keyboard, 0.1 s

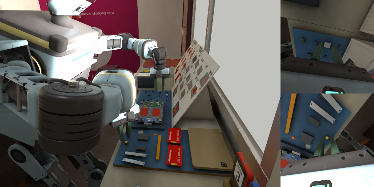R -73 413 551, 0 100 1, -82 0 -58, 20. L 101 416 1028, 0 100 0, 98 0 -18, 31. Base. Camera 460, -2 40 92, 100 4 0

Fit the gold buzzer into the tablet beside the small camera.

-
